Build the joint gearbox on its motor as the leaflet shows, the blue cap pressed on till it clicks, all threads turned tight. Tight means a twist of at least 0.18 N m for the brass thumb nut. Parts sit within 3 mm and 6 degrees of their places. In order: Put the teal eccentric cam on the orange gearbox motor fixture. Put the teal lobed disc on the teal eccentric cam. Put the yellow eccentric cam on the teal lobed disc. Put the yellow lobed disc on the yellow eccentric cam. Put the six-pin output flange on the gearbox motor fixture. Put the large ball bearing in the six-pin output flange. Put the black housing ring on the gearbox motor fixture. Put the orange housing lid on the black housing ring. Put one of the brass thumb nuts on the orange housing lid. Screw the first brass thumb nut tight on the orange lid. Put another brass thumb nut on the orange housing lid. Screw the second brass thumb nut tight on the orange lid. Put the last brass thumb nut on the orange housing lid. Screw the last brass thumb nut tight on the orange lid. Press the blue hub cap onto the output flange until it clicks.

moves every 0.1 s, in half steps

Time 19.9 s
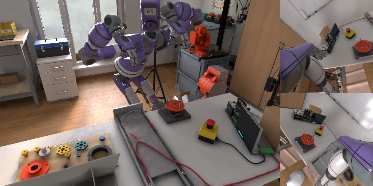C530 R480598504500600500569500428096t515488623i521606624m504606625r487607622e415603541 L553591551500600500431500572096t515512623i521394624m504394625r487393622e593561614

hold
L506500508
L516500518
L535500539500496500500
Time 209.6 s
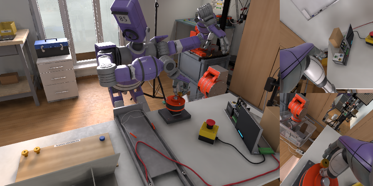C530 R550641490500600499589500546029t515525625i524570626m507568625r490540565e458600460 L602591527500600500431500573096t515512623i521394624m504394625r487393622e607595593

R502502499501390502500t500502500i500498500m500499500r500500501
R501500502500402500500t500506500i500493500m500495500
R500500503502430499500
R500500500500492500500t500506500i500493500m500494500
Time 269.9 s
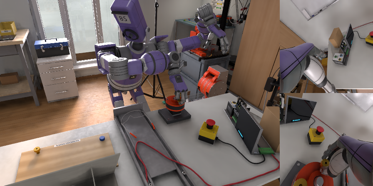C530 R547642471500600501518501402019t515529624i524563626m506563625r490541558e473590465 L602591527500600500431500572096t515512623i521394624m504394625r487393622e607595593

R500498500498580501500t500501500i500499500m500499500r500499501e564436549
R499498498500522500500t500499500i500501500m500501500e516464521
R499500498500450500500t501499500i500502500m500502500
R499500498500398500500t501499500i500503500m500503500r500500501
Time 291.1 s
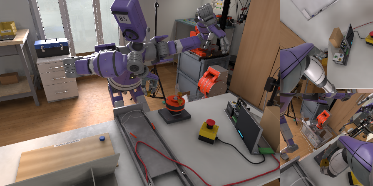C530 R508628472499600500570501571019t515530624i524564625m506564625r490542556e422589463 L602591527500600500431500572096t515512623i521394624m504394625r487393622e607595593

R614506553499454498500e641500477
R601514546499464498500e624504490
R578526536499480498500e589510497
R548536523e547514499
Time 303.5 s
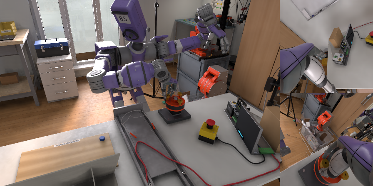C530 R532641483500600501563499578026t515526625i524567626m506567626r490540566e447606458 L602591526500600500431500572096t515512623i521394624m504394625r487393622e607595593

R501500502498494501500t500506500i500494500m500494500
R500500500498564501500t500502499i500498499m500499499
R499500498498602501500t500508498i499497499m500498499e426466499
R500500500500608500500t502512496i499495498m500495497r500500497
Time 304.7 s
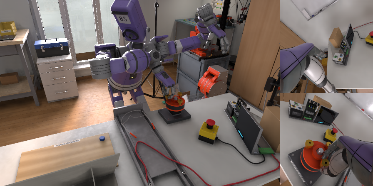C530 R532641483500600501562501421019t515530624i524563626m506563625r490540559e453589460 L602591527500600500431500572096t515512623i521394624m504394625r487393622e607595593

R501500502500626503500e620432547
R500500500500612503500t501508498i499496499m500496499e600422557
R500498500498584501500t500501500i500499500m500499500r500500501
R500500500498532501500t500499500i500501500m500501500
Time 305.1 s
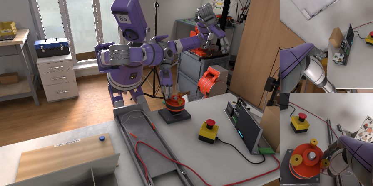C530 R532641483501600500490500400020t514529625i524563626m506564626r490541557e472577469 L602591527500600500431500572096t515512623i521394624m504394625r487393622e607595593

R500500500501458502500t501499500i500502500m500501500e470494490
R498500501501402502500t501499500i500503500m500502500
R497500500500376500500t501498500i500503500m500503500e389512464
R497500500500372500500t500496500i500504500m500504500
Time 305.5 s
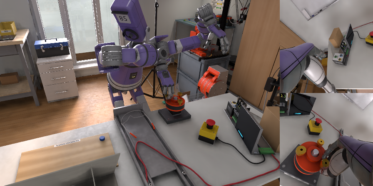C530 R532641483500600501541501409024t515527625i524566626m506566626r490541558e460578465 L602591527500600500431500573096t515512623i521394624m504394625r487393622e607594594

R500500500500374500500t500497500r500499501e380538472
R500500500502380499500r500499504e397536484
R500500500500394497500r500499506e418524492
R500498500500406497500t500501500
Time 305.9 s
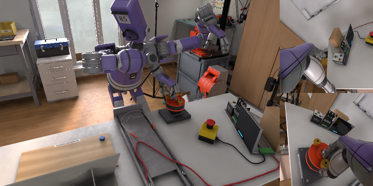C530 R532641484499600500595501468030t515524625i524569626m506569626r490540562e440584461 L602591527500600500431500573096t515512623i521394624m504394625r487393622e607595593

R502500499502408499500r500501504
R502500499502410499500i499500500
R502500499502410499500m500500499e513582485
R502500499502402499500e541606484
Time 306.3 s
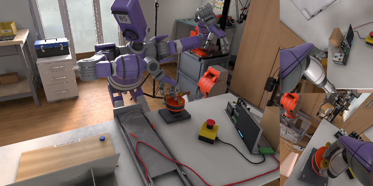C530 R532641483500600499595500532029t515525625i524569626m506569626r490541566e437594459 L602591527500600500431500573096t515512623i521394624m504394625r487393622e607594594

R499502498503390500500
R500500500503400500500t500506500i500494500m500495500
R501498502500428500500m500490500
R501500502498486501500t500506499i500493499m500495500
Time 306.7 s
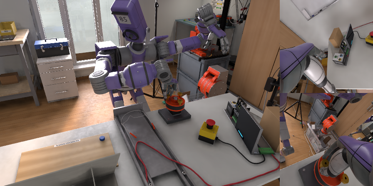C530 R532641483500600501555499583022t515528625i523565626m506565625r490541566e449606458 L602591527500600500431500573096t515512623i521394624m504394625r487393622e607595593

R500500500498558501500t500501499i500494499m500495500e459480499
R499502498498602501500t500507498i500497499m500499499
R497500500500606500500t501512497i499496499m500496498r500500498e432446504
R500500500502602499500t502516496i499494498m500494497r500500497
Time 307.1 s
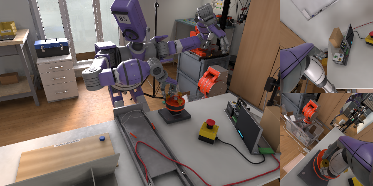C530 R532641483499600500590501543020t514529624i524563626m506564626r490541565e439600458 L602591527500600500431500572096t515512623i521394624m504394625r487393622e607595593

R500500500502596499500t503515496
R500500500499594498500i499493498r500500497e500442510
R500500500499594498500r500500497
R501500502500600500500m499493497e546452507
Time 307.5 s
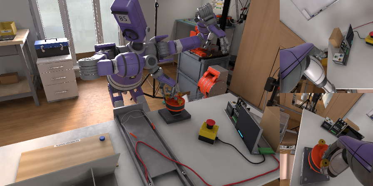C530 R532641483500600500597500477019t514530624i524563625m506564625r490541561e438589460 L602591527500600500431500573096t515512623i521394624m504394625r487393622e607594594

R500500500500608500500r500500497
R500500500500614500500e599460517
R500500500500622500500t503513497r500501497
R502500499500626503500e621468533
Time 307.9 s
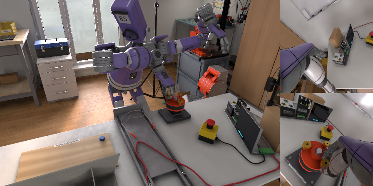C530 R532641483501600501550501414018t515530624i524563626m506563625r490541558e456582463 L602591527500600500431500572096t515512623i521394624m504394625r487393622e607594593

R500500500500622503500t502511497i499494498m500495498e614470543
R500500500498596501500t501505499i499498500m500498500r500500501
R500500500498554501500t500500499i500501500m500501500r500499501e546480527
R500500500500484503500t500499500i500502500m500502500
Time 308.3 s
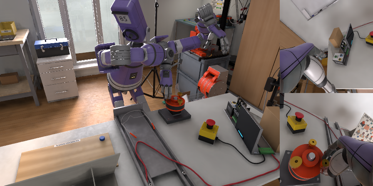C530 R532641483501600500487500401020t514528625i524563626m506564625r490541558e473577470 L602591527500600500431500573096t515512623i521394624m504394625r487393622e607595593

R500500500501420502500t500499500i500502500m500502500e437490481
R498500501501382502500t500499500i500503500m500503500
R497500500500374500500t500497500i500504500m500504500e381522463
R498500501500376500500m500502500
